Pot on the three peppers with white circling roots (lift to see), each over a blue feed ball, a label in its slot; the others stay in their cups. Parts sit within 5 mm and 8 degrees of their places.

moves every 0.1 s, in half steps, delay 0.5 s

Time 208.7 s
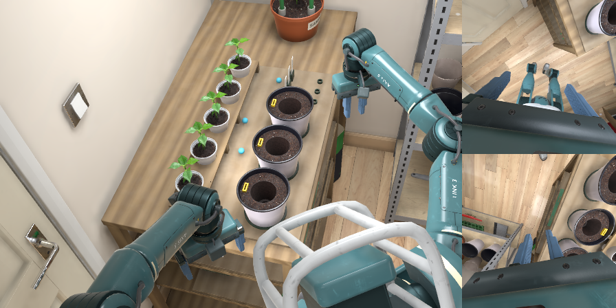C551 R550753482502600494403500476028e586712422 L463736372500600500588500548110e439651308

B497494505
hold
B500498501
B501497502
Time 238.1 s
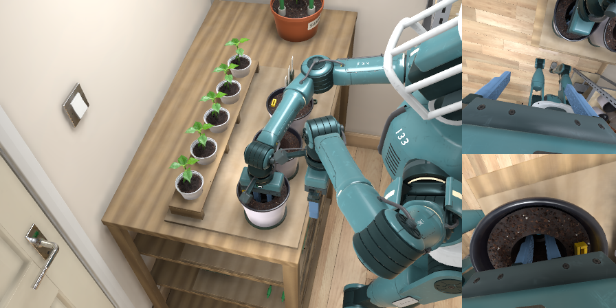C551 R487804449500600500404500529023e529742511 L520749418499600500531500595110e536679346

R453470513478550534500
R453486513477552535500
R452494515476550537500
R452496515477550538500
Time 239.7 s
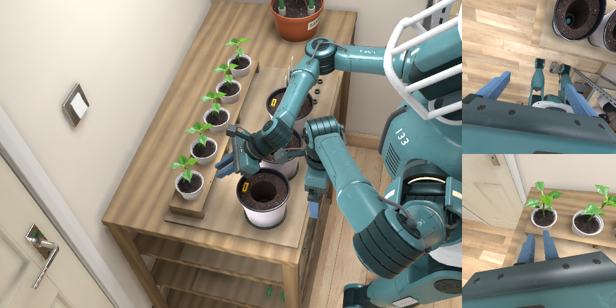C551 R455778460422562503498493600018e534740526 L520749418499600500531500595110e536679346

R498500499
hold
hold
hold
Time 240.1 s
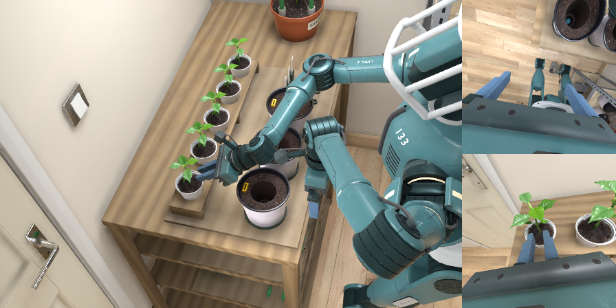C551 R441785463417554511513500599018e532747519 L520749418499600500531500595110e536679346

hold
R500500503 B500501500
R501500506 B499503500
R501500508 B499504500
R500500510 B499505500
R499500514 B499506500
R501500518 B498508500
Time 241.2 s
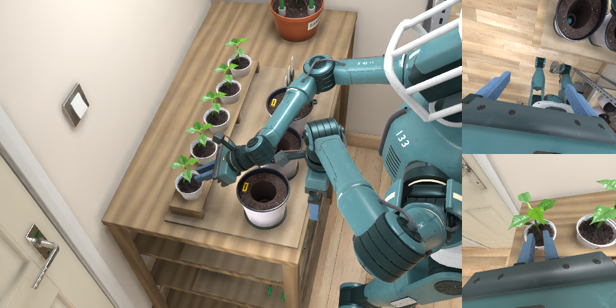C551 R441785463417554511513500599018e532748518 L520749417499600500531500595110e536679345

R503500527 B497512500
R502500528 B497514500
R502502528 B497515500
R504500532 B497515500
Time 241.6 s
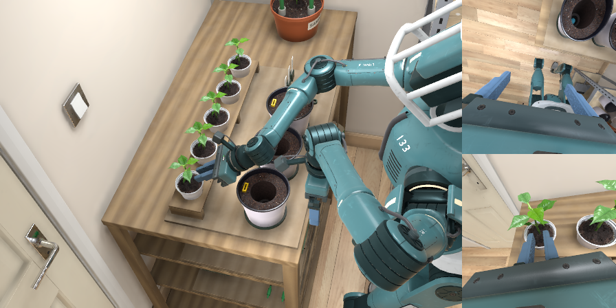C551 R441785463417554511512500599018e533748517 L520749413499600500531500595110e536679341

R504500532 B496515501
R502500534 B496516501
R502500534 B496516501
R502500534 B496517500
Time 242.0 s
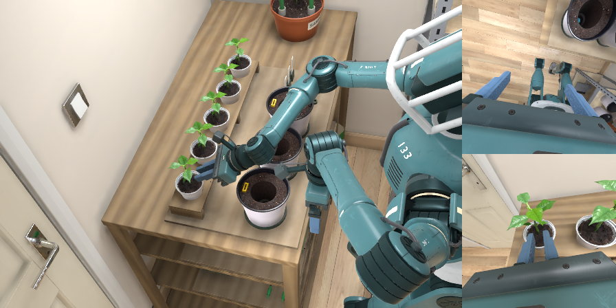C551 R441785464417554511512500599018e534748516 L519749408499600500531500595110e536679336

R504500535 B496517500
R503500537e512494524 B496517500
R503500537e512490524 B496517501
R501500536 B496517501
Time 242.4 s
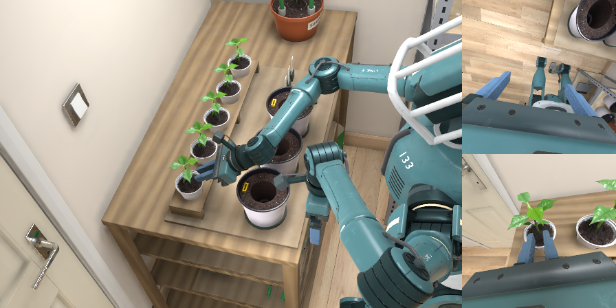C551 R441785464417554510512500599018e536748515 L519749401499600500531500595110e536679329

R502500534 B496516500
R502500534 B497516500
R504498535 B497516500
R504500532 B496516501
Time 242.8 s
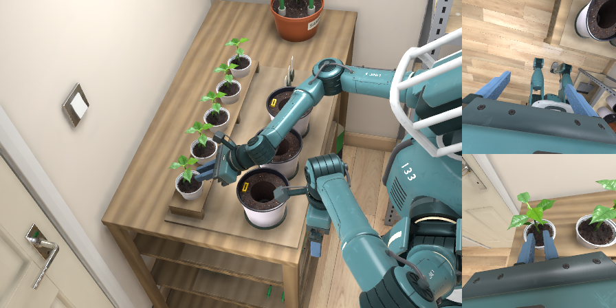C551 R441785464417554510512500599018e538747513 L518749393499600500531500595110e535679322

R502500531 B496515501
R503500530 B497514500
R502500528 B497513500
R502502528 B497513500
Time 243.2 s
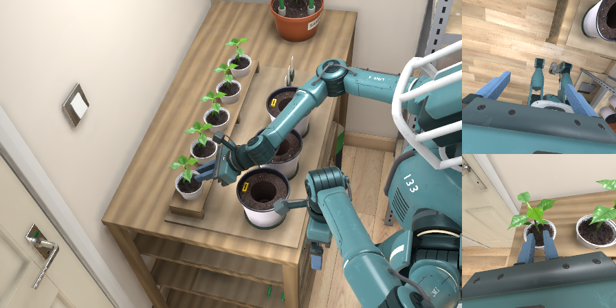C551 R441785464417554510512500599018e541746511 L518749386499600500530500595110e535679314

R502498524 B497512500
R502498521 B497511500
R502500521 B498510501
R502500521 B498509501
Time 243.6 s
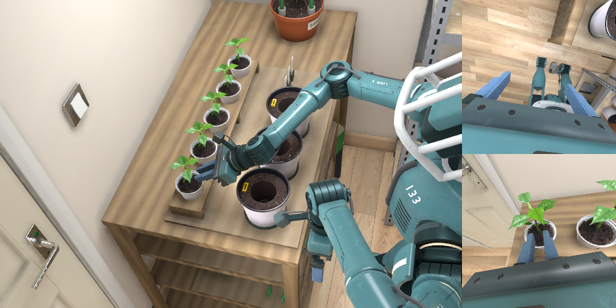C551 R441785464417554510512500599018e543746508 L518749379499600500530500595110e534679308

R501500516 B498507500
R501500513e502494504 B498506500
R501500513e502492504 B499505500
R499500509 B500504500
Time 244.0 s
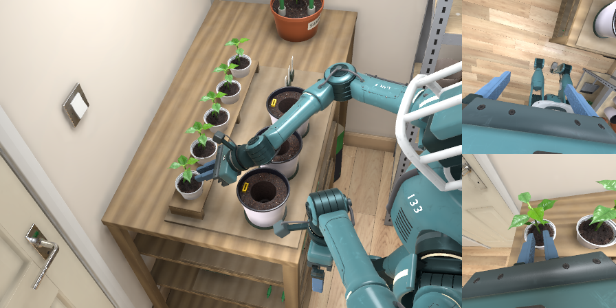C551 R441785463417554510512500599018e545746506 L517749374499600500530500595110e534679302

R499502504 B500503500
hold
R502500501
hold
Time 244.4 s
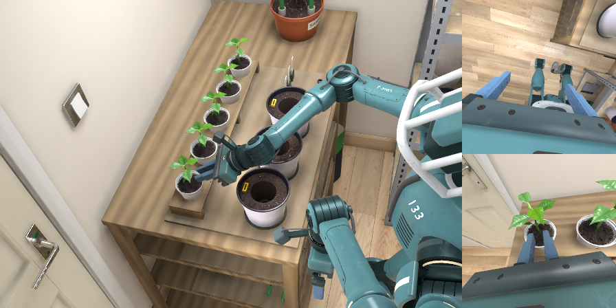C551 R441785464417554510512500599018e546746504 L517749371499600500530500595110e534679299

hold
hold
R484510501
R470520503
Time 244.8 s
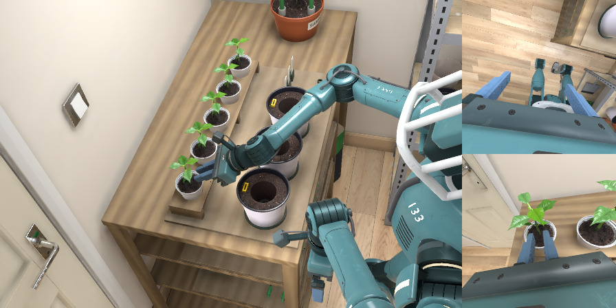C551 R441785464417554510512500599018e546745503 L517749369499600500530500595110e534679298

R466524502
R469520502498502499500
R474516501
R479514502
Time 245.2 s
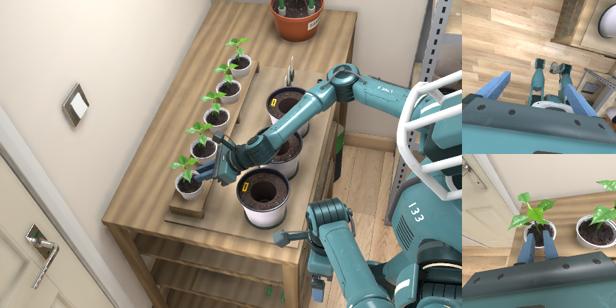C551 R441785464417554510512500599018e547745503 L517749369499600500530500595110e534679298

R489508502
R496502499
hold
R500500500502500501489
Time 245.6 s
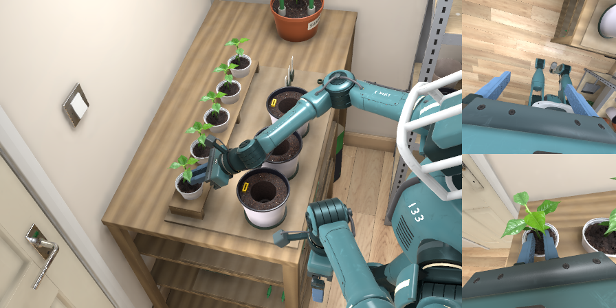C551 R434790464417555510512500599018e543747499 L517749369499600500530500595110e534679298

hold
R502500501500500500500
hold
hold
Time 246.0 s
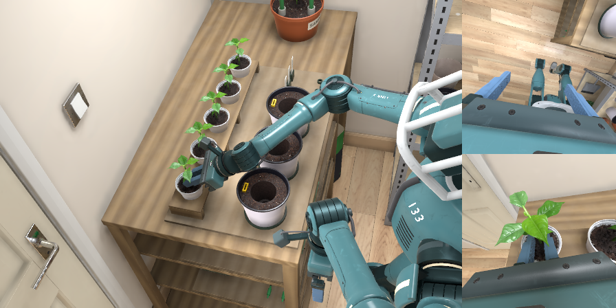C551 R432792464417555510513500599018e541748496 L517749369499600500530500595110e534678298

hold
R499470502
R500442500
R498430499e500460507
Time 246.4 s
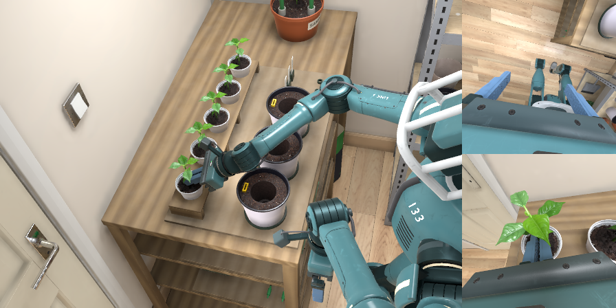C551 R432792464417554511512500599005e541748496 L517749369499600500530500595110e534679298

R501440498e496460505
R500462500e499474504
Re499494502
R500498500 Le500498500
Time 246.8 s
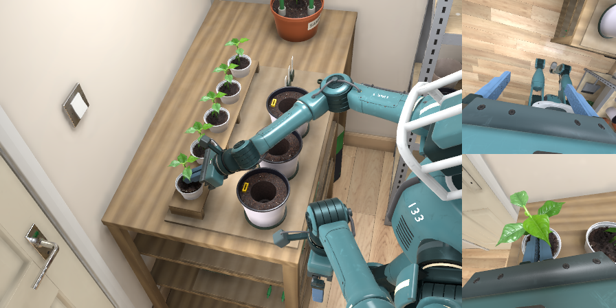C551 R431788465417554511513500599005e542747497 L517749369499600500530500595110e534679298

hold
hold
hold
R500474500
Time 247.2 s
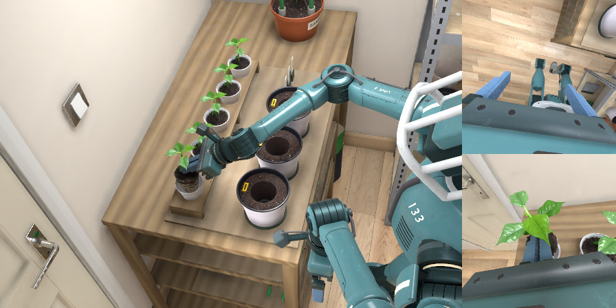C551 R432778465417555511513500599005e541740498 L517749369499600500530500595110e534679298

R501446498
R511420495
R526416492
R553434484
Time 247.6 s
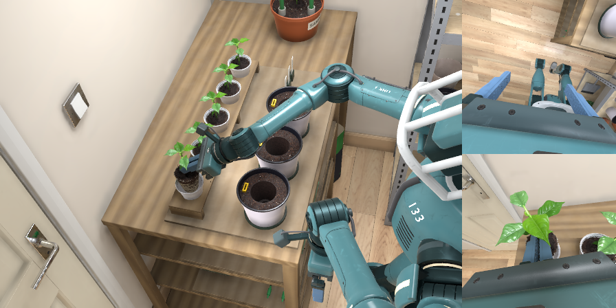C551 R432778465417555511513500599005e541740498 L517749369499600500530500595110e534679298

R581464477
R596486473
R597496472e537494534
R598502470e535494530
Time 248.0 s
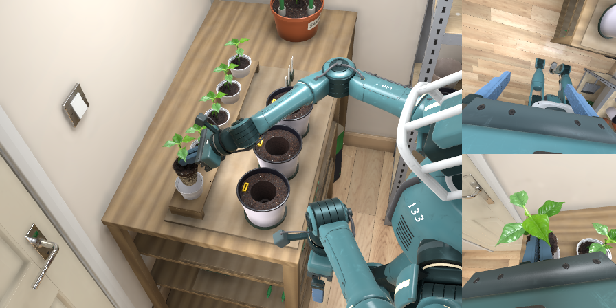C551 R433766464417554511513500599005e542735499 L517749369499600500530500595110e534679298

R597502472e531496525
R600502471e530502524
R597504472e526500522
R592518473e518506513
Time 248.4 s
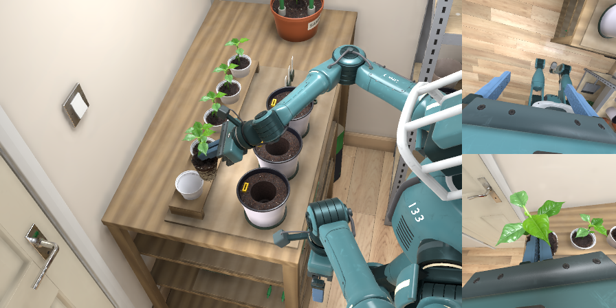C551 R450758459417554511513500599005e548731506 L517749369499600500530500595110e534679298

R578534478500500500500e513518509
R548546485e507522508
R522550494
R506534499
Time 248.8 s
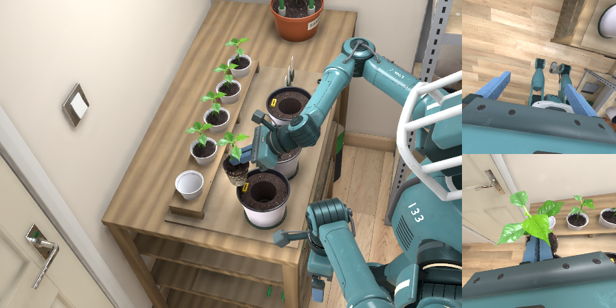C551 R471758453417554510512500599005e555731512 L517749369499600500530500595110e534679298

hold
hold
hold
hold
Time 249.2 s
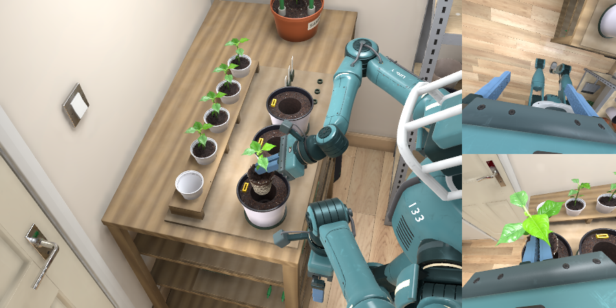C551 R484765449416554510512500599005e558733514 L517749369499600500530500595110e534679298

R498520499
R498542499
R500556500
R500556500
R500546500
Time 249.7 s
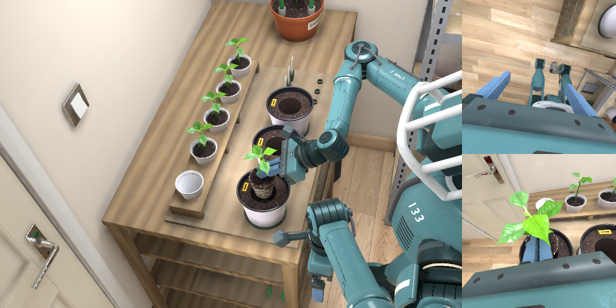C551 R485768449417554510512500599005e558735514 L517749369499600500530500595110e534679298

R500534500
R500526500e500506500
R500522500
R500512500
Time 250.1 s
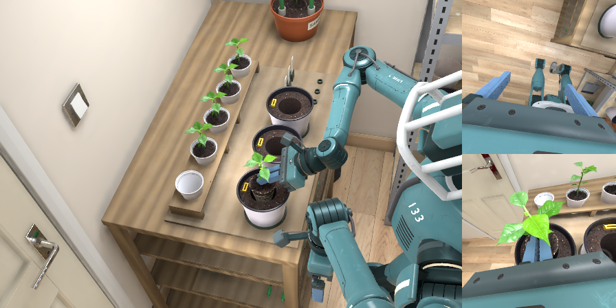C551 R484777449417554510512500599005e558740514 L517749369499600500530500595110e534679298

R500506500
hold
hold
R500500500501500498513
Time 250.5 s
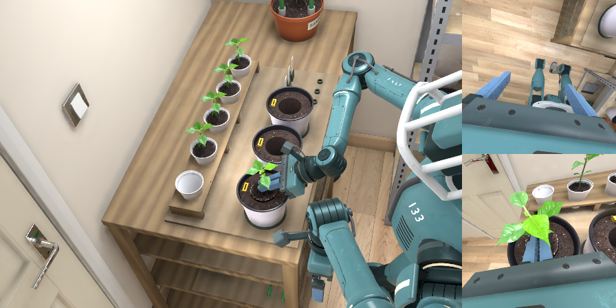C551 R484784449417554510512500599005e558744513 L517749369499600500530500595110e534678298

hold
R500500500500500500500
hold
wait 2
R523484502
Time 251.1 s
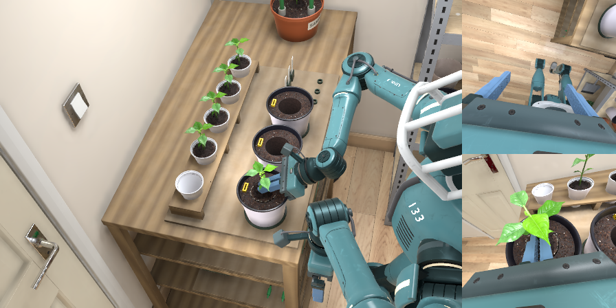C551 R484786449417555510512500599010e558745513 L517749369499600500530500595110e534678298

R545470510
R547470544
R533480581
R511486600500498500500e609472547
R490486599500496500500e598472535
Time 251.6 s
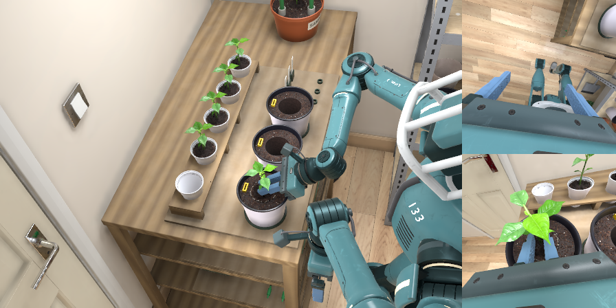C551 R484786449417555510512500599018e558745513 L517749369499600500530500595110e534678298

R461486591500494500500e567478519
R437486580500492500500e531484508
R421490574500492500500e500484500
R416492568
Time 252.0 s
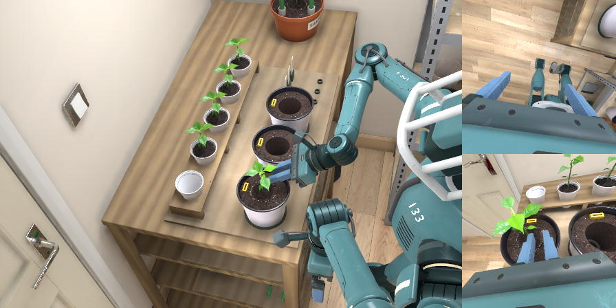C551 R493780458417555510512500599018e571741520 L517749369499600500530500595110e534678298

R412498560499498502500
R408504554
R408522542
R410538528e432506475
